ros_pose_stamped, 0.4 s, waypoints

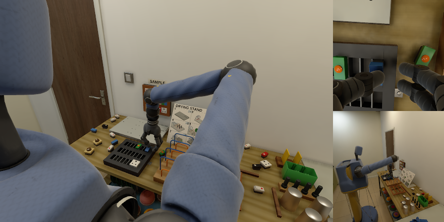R 691 125 73, 0 6 -100, 0 -100 -6, 21, tips 0 -18 171, 15 26 178, -15 26 178. Base. Camera -18 -268 738, 82 34 -45, 39 -92 2
pose: {position: {x: 0.6910, y: 0.1250, z: 0.0734}, orientation: {x: -1.000, y: 0.000, z: -0.001, w: 0.030}}
gripper: {position: 0.0211}
thumb: {thumb_x: 0.0000, thumb_y: -0.0178, thumb_z: 0.1706}
index: {index_x: 0.0152, index_y: 0.0259, index_z: 0.1780}
middle: {middle_x: -0.0152, middle_y: 0.0257, middle_z: 0.1778}
base: {forward: 0.0000, left: 0.0000, turn_left: 0.000}

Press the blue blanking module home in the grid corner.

pose: {position: {x: 0.6923, y: 0.1204, z: 0.0889}, orientation: {x: -1.000, y: 0.001, z: 0.007, w: 0.014}}
gripper: {position: 0.0449}
thumb: {thumb_x: 0.0000, thumb_y: -0.0424, thumb_z: 0.1820}
index: {index_x: 0.0152, index_y: 0.0260, index_z: 0.1779}
middle: {middle_x: -0.0152, middle_y: 0.0254, middle_z: 0.1786}
base: {forward: 0.0001, left: 0.0001, turn_left: 0.000}
